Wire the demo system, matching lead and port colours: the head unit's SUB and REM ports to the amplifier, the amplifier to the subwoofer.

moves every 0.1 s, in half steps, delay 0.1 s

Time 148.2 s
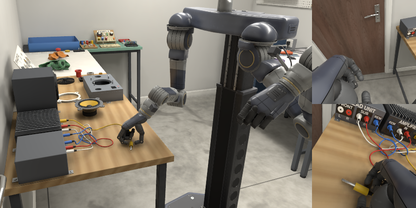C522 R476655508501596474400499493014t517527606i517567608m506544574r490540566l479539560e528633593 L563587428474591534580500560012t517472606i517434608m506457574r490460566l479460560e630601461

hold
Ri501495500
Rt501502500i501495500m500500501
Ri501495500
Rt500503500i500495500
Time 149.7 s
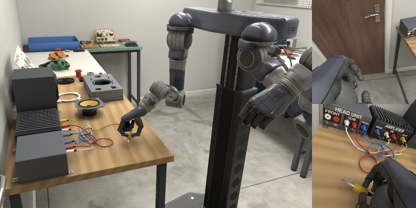C522 R474645512494597475400496507002t518533607i518558609m506544568r490540560l479540554e526633590 L563587428474591534580500560012t517472606i517434608m506457574r490460566l479460560e630601461

R455462560503536506500t500507497i501493496m500500497r500501498l500501498
R452470562503536506500t500508496i501492495m500500497
R452476562505536507500t500507497i501493496m500501498r500501499l500501499
R450480561505536507500t500504497i501495497m500501498r499501499l500501499
R447486562505538507500m500501499
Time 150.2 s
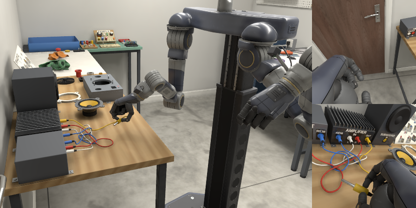C522 R461635527481596482409489539003t518533607i518558608m506544564r490541557l479541552e524633585 L563587428474591534580500560012t517472606i517434608m506457574r490460566l479460560e630601461

R444488560505536507500t500504498r500502499
R442492559506536506500m500500501
R441494557506536506500
R438496555506536506500
R437498552507536504500
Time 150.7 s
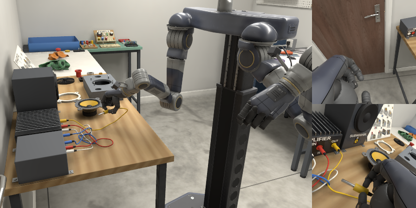C522 R445633543471596495428482567003t518533607i518558608m506545563r490543556l478542551e520632580 L563587428474591534580500560012t517472606i517434608m506457574r490460566l479460560e630601461

R436502545507536504500
R438504537507536504500
R448504528507536504500
R462502520507534504500
R481500510505520503500
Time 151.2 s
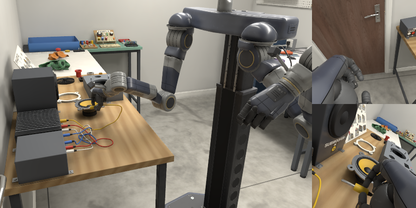C522 R429633555469594512456475586003t518533607i518558608m506545564r490543556l478542551e510628570 L563587428474591534580500560012t517472606i517434608m506457574r490460566l479460560e630601461

hold
R501500503
hold
hold
R496500503
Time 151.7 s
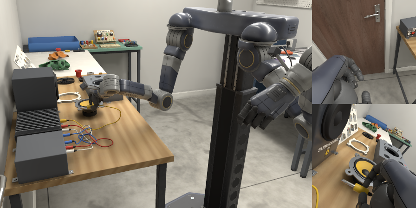C522 R426633556469594517464472589003t518533607i518558608m506545564r490543556l478542551e507626568 L564587428474591534580500560012t517472606i517434608m506457574r490460566l479460560e630601461

R480504498502500501500
R463510498
R451514498503498504500
R446516498503498504500
R446520502503500504500i501494497
